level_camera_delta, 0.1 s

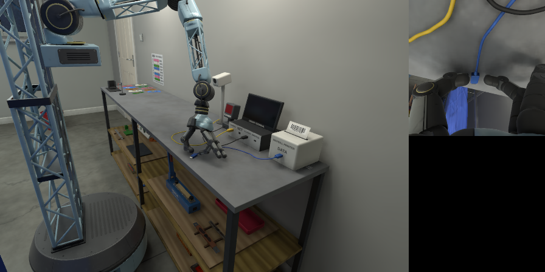R -25 467 921, -11 93 -35, 88 -8 -47, 28, tips 0 -27 158, 30 122 159, 0 24 160, -30 125 157. Camera 480, 1 38 92, 100 -2 0

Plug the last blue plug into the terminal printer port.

R500508500500500500499t500500500i500503498m500501500r500500500
